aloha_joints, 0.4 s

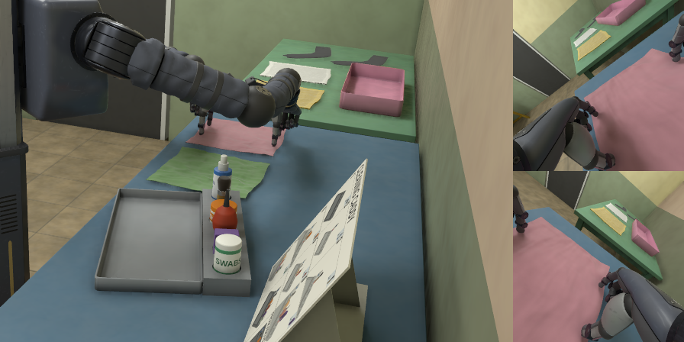R joints 66 29 -69 68 72 -53 -3, 674 -121 19, -3 4 -100, 79 62 0, 51, tips 15 2 125, 15 92 126, 6 44 74, -10 40 66, -22 39 60. L joints 70 18 -88 98 36 -103 115, 541 50 19, 3 -4 -100, -79 -61 0, 51, tips 15 -2 124, 15 -92 126, 7 -44 74, -10 -40 66, -22 -39 60. Torso joints 660. Base. Camera -674 -1472 669, 64 67 -37, 75 -66 9
[1.220, 0.309, -1.543, 1.702, 0.634, -1.792, 2.013, 0.53, 0.015, -0.002, 0.124, 0.015, -0.092, 0.126, 0.007, -0.044, 0.074, -0.010, -0.040, 0.066, -0.022, -0.039, 0.060, 1.143, 0.508, -1.209, 1.195, 1.257, -0.920, -0.056, 0.53, 0.015, 0.002, 0.125, 0.015, 0.092, 0.126, 0.006, 0.044, 0.074, -0.010, 0.040, 0.066, -0.022, 0.039, 0.060, 0.660, 0.000, 0.000, 0.000]

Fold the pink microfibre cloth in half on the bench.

[1.221, 0.305, -1.569, 1.684, 0.635, -1.765, 2.026, 0.54, 0.015, -0.001, 0.124, 0.015, -0.092, 0.126, 0.007, -0.043, 0.074, -0.010, -0.040, 0.066, -0.021, -0.039, 0.060, 1.143, 0.502, -1.233, 1.172, 1.270, -0.894, -0.067, 0.49, 0.015, 0.006, 0.125, 0.015, 0.088, 0.126, 0.006, 0.044, 0.073, -0.010, 0.040, 0.065, -0.022, 0.040, 0.059, 0.660, 0.000, 0.000, 0.000]
